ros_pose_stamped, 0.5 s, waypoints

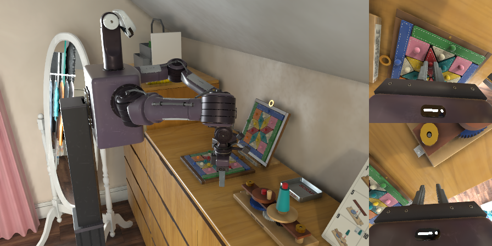R 401 -230 1094, 0 1 -100, -48 -88 -1, 29. L 509 -41 1073, 0 -1 -100, -95 -30 0, 14. Base. Camera -130 -1228 1759, 33 88 -35, 93 -36 -2
right_pose: {position: {x: 0.4006, y: -0.2300, z: 1.0943}, orientation: {x: -0.969, y: 0.245, z: 0.001, w: 0.006}}
right_gripper: {position: 0.0285}
left_pose: {position: {x: 0.5087, y: -0.0413, z: 1.0730}, orientation: {x: 0.806, y: -0.592, z: 0.003, w: 0.004}}
left_gripper: {position: 0.0135}
base: {forward: 0.0000, left: 0.0000, turn_left: 0.000}

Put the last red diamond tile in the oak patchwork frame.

right_pose: {position: {x: 0.3999, y: -0.2301, z: 1.0934}, orientation: {x: -0.969, y: 0.245, z: 0.001, w: 0.006}}
left_pose: {position: {x: 0.5086, y: -0.0410, z: 1.0648}, orientation: {x: 0.806, y: -0.592, z: 0.003, w: 0.004}}
left_gripper: {position: 0.0000}
base: {forward: 0.0000, left: 0.0001, turn_left: 0.000}
